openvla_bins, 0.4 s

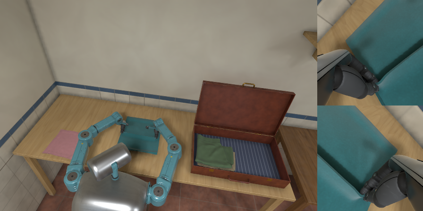R -20 262 1698, -10 89 44, 13 -43 89, 0, tips 9 40 123, 21 42 123, 7 53 126. L -308 222 1721, -9 89 44, -13 43 -90, 0, tips 15 -43 124, 21 -52 126, 5 -41 122. Base. Camera 1362, 5 -74 -67

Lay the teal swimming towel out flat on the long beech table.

128 126 130 128 128 128 0 126 103 139 131 151 137 127 144 133 129 126 130 128 128 128 0 126 155 139 130 104 137 127 108 133 128 128 128
